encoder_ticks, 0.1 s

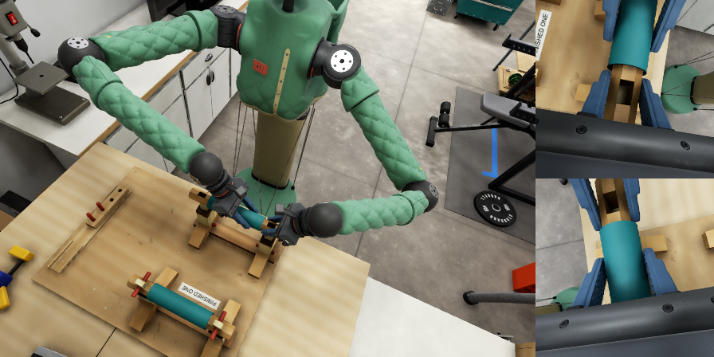R joints 100 24 -100 105 -74 42 -15, 718 189 226, 1 65 -76, 100 0 1, 45. L joints 52 55 -38 112 -78 86 -41, 717 252 226, 0 -63 -78, -100 0 -1, 34. Torso joints 862. Base. Camera 1084 326 1018, -54 -15 -83, -41 91 10
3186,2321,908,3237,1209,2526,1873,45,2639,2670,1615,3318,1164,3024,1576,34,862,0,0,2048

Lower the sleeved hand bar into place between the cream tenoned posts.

3184,2321,905,3237,1206,2524,1873,35,2635,2670,1613,3317,1163,3023,1570,24,862,0,0,2048
